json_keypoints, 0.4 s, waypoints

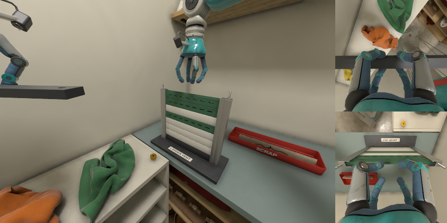R 567 -187 327, 0 3 -100, 99 -15 0, 45, tips 0 -29 123, 29 0 123, 0 29 123, -29 0 123. L 383 217 338, 0 -1 -100, 44 -90 1, 37, tips 0 25 122, 25 0 122, 0 -25 122, -24 0 122. Base. Head -12 21. Camera 168 -19 364, 91 -19 -36, -20 -98 0
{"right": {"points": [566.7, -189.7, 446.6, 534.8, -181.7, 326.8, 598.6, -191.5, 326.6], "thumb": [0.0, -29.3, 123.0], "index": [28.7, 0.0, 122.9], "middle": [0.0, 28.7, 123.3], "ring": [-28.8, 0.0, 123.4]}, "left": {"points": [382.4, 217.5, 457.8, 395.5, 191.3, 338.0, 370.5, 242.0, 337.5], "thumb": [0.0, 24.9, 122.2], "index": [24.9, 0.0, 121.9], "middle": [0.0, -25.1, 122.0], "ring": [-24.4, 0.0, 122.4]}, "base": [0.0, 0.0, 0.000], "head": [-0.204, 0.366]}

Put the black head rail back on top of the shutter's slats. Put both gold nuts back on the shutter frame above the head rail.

{"right": {"points": [566.8, -189.9, 462.1, 534.9, -182.1, 342.3, 598.3, -191.9, 341.9], "thumb": [0.0, -29.1, 123.0], "index": [28.8, 0.0, 122.9], "middle": [0.0, 29.0, 123.4], "ring": [-28.6, 0.0, 123.5]}, "left": {"points": [382.4, 217.4, 458.4, 392.2, 197.8, 338.6, 373.8, 235.3, 338.3], "thumb": [-1.0, 4.9, 112.2], "index": [1.9, 7.0, 109.9], "middle": [-9.0, -3.1, 111.0], "ring": [5.7, 7.0, 105.4]}}
